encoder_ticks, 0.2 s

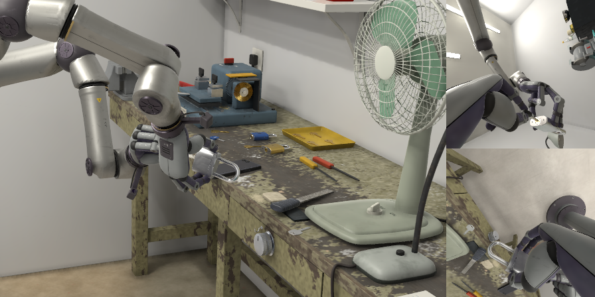R joints 11 35 77 19 52 115, 626 -294 146, 65 70 -30, -32 -10 -94, 50, tips 17 18 137, 25 84 138, 6 84 138, -11 28 70. L joints -26 75 97 -48 -96 -61, 567 -239 160, 75 -65 14, 57 51 -64, 0, tips 17 -42 136, 23 -58 138, 6 -32 80, -11 -28 71. Camera 415 -1747 608, 16 95 -28, 99 -16 3
2173,2451,2927,2259,2636,3358,50,17,18,137,25,84,138,6,84,138,-11,28,70,1748,2907,3152,1506,957,1357,0,17,-42,136,23,-58,138,6,-32,80,-11,-28,71

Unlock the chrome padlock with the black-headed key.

2172,2450,2928,2259,2636,3357,35,18,52,128,24,67,134,5,67,133,-11,28,70,1748,2909,3147,1506,960,1359,0,21,-57,131,22,-44,132,5,-32,79,-11,-28,71
